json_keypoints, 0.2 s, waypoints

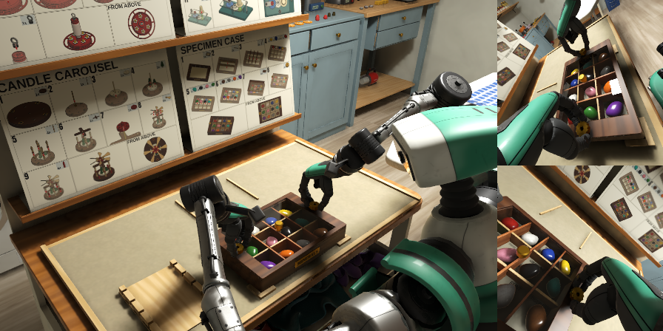R 460 -10 72, 0 1 -100, 100 1 0, 19, tips 14 30 124, 24 64 125, 6 65 125, -10 41 57, -22 41 51. L 481 241 71, -1 1 -100, -30 95 1, 19, tips 16 -30 124, 23 -64 125, 6 -65 124, -10 -41 57, -22 -41 51. Base. Camera -51 763 709, 60 -62 -50, -72 -70 1
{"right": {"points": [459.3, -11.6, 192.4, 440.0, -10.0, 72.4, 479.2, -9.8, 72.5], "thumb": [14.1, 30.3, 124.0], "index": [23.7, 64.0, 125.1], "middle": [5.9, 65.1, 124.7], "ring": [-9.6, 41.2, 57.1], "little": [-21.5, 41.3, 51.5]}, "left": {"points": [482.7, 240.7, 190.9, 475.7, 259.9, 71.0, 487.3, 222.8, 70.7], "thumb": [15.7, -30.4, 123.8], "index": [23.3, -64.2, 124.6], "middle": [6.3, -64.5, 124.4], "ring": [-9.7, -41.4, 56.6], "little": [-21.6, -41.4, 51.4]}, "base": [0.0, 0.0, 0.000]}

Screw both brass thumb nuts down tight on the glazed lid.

{"right": {"points": [459.8, -10.8, 192.0, 449.2, -4.3, 72.0, 470.6, -15.6, 72.0], "thumb": [17.0, 41.2, 121.1], "index": [22.7, 59.1, 124.1], "middle": [5.8, 60.0, 122.7], "ring": [-10.5, 41.9, 55.8], "little": [-21.4, 41.9, 51.2]}, "left": {"points": [482.3, 240.9, 191.4, 483.4, 252.4, 71.4, 478.8, 228.9, 71.5], "thumb": [15.9, -44.7, 119.8], "index": [22.3, -57.2, 122.9], "middle": [6.3, -58.1, 122.3], "ring": [-10.7, -43.4, 55.6], "little": [-21.3, -41.6, 51.1]}}
